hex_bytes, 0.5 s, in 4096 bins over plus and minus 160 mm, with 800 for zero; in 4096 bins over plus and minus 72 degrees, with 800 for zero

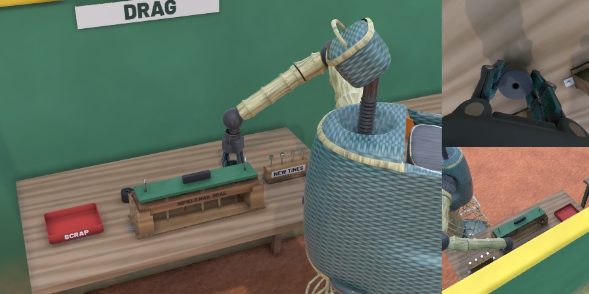R 47 1310 2054, 1 100 0, 90 -1 -44, 52. Camera 2116, 0 51 86, 100 0 0

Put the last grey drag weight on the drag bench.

7E87F891F7FA8027FF56C
